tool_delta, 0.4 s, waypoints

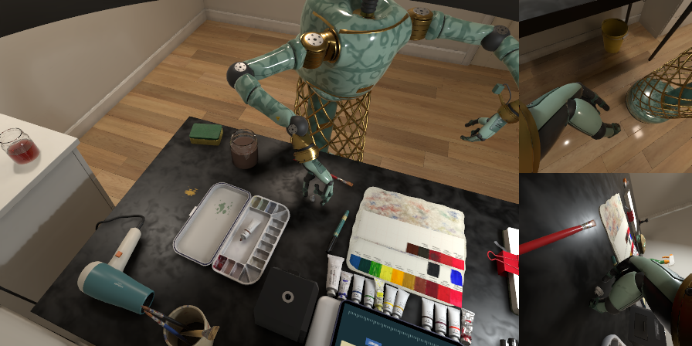R 132 723 507, -22 92 -34, 85 0 -53, 23, tips 12 15 104, 13 64 105, 6 38 60. L 663 752 786, -26 71 66, 38 -55 74, 17, tips 13 -19 104, 13 -60 106, 5 -36 63. Camera 1475, -2 77 64, 100 2 0

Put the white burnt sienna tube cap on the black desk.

R494501489499500500491t500508499i500496500m500499500 L500500500500500500499t500500500i500500500m500500500
